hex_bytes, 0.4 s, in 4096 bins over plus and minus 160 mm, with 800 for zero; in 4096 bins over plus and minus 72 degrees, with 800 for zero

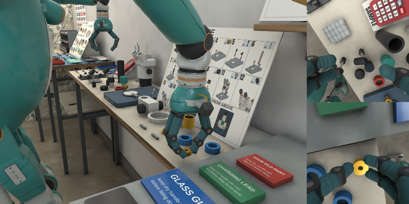R 77 271 494, -1 100 -1, -95 -1 -32, 14, tips 0 -14 145, 12 16 146, -12 18 147. L -240 133 1233, 0 100 0, 100 0 -2, 57, tips 0 38 136, 12 -37 137, -12 -37 137. Base. Camera 305, 0 31 95, 100 0 0

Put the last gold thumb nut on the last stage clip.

8008046A8800800800FFF8008008008007EF7FC8007F17FF8008008008008008008AD800800800800800800800800800800800800
